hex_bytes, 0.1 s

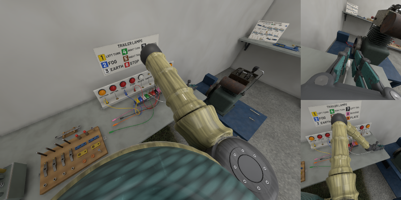R 454 699 780, 79 34 51, 55 -1 -83, 17. Base. Head -26 49. Camera 745, 0 76 66, 100 0 0

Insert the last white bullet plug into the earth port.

7C87FB8117F0804807D8F800800800800800
